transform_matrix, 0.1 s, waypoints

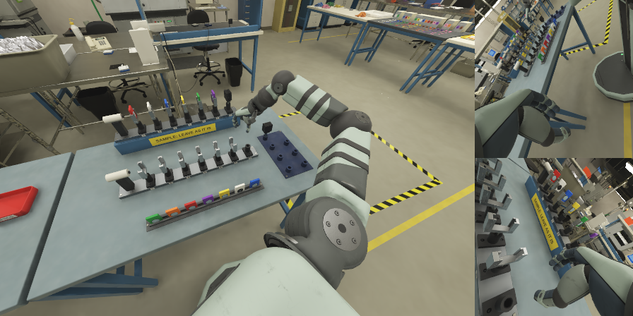R 513 -428 146, -1 0 -100, 99 17 -1, 47, tips 12 10 104, 20 69 105, 5 69 105, -8 34 56. L 197 481 159, -8 9 -99, -61 79 12, 30, tips 13 -18 104, 17 -60 105, 3 -60 105, -11 -61 103. Base. Head -41 50. Camera 111 -51 602, 48 -42 -77, -66 -75 0
right matrix: -0.166 0.986 -0.009 0.513 0.986 0.166 0.003 -0.428 0.005 -0.008 -1.000 0.146; gripper: 0.047; thumb: 0.012 0.010 0.104; index: 0.020 0.069 0.105; middle: 0.005 0.069 0.105; ring: -0.008 0.034 0.056
left matrix: -0.792 -0.605 -0.082 0.197 -0.611 0.786 0.093 0.481 0.008 0.124 -0.992 0.159; gripper: 0.030; thumb: 0.013 -0.018 0.104; index: 0.017 -0.060 0.105; middle: 0.003 -0.060 0.105; ring: -0.011 -0.061 0.103
base: 0.000 0.000 0.000
head: -0.715 0.880

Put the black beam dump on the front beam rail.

right matrix: -0.001 1.000 -0.011 0.503 1.000 0.001 -0.002 -0.476 -0.002 -0.011 -1.000 0.144; thumb: 0.013 0.009 0.105; ring: -0.008 0.033 0.055
left matrix: -0.797 -0.599 -0.084 0.197 -0.604 0.791 0.091 0.482 0.012 0.123 -0.992 0.159; gripper: 0.029; thumb: 0.012 -0.018 0.104; middle: 0.003 -0.061 0.106; ring: -0.011 -0.061 0.102
base: 0.000 0.000 0.001
